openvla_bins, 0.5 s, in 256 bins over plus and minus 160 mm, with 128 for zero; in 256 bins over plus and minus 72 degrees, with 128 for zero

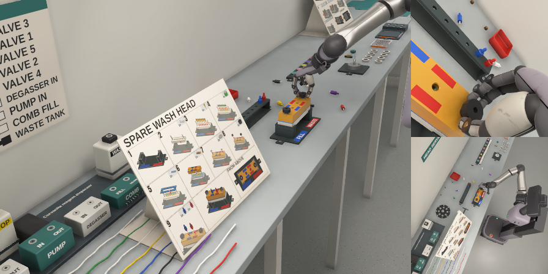R 332 -146 1595, 6 89 45, -79 -23 57, 18, tips 12 24 104, 21 54 105, 5 54 105, -8 34 50. Base. Camera 711, -5 -89 -45

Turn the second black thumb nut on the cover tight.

127 128 129 133 218 174 9 128 128 128 128 128 128 128 128 129 128 128 127 128 128 128
